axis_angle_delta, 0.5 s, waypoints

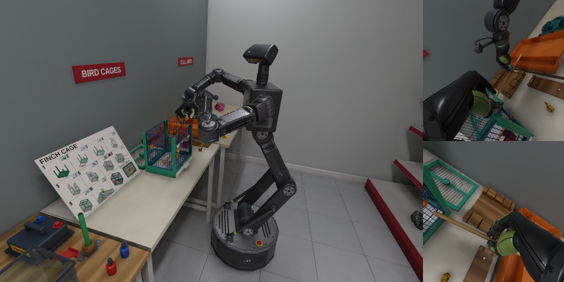R 515 -197 176, -21 21 -96, 93 -26 -26, 5, tips 15 36 124, 24 55 125, 6 56 125, -10 43 56, -22 42 51. L 431 -20 276, 18 -18 -97, -68 68 -26, 11, tips 15 -28 125, 15 -65 126, 6 -44 74, -10 -40 66, -21 -39 60. Base. Camera 285 1256 691, 1 -91 -41, -100 -3 5

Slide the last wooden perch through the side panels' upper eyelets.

right position: 0.2 1.0 -0.1; rotation: 0.98 -0.13 -0.11 3.5; gripper: 0.0; thumb: 0.0 1.2 -0.4; index: -0.2 -0.6 -0.2; middle: 0.0 -0.6 -0.4; ring: 0.0 0.0 0.1; little: 0.1 -0.1 0.1
left position: 0.0 0.0 0.0; rotation: -0.93 -0.38 -0.02 0.6; gripper: 1.1; thumb: 0.0 -0.1 0.0; index: 0.0 0.0 0.0; middle: 0.0 0.0 0.0; ring: 0.0 0.0 -0.1; little: 0.0 0.0 0.0
base: 0.0 0.0 0.0
